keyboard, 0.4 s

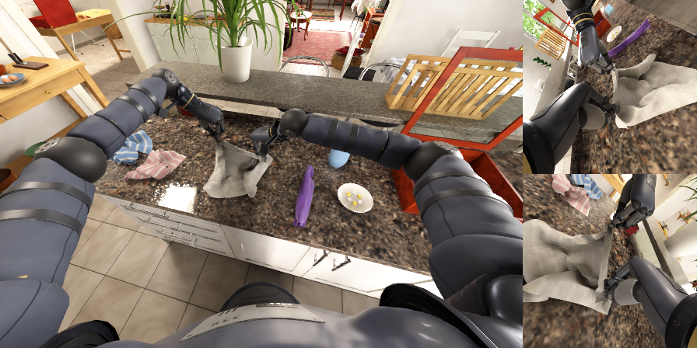R -4 461 461, 0 99 11, -76 -7 65, 0, tips 13 39 125, 25 47 125, 5 50 126, -10 43 56, -22 42 51. L -167 424 515, 5 99 10, -99 4 13, 0, tips 16 -47 123, 26 -51 126, 5 -41 122, -10 -43 56, -22 -41 51. Base. Head -6 52. Camera 546, 0 78 62, 100 0 0

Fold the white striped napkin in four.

R> d6 f6 w11 q3 L> d6 f10 w12 i1 q5 l1
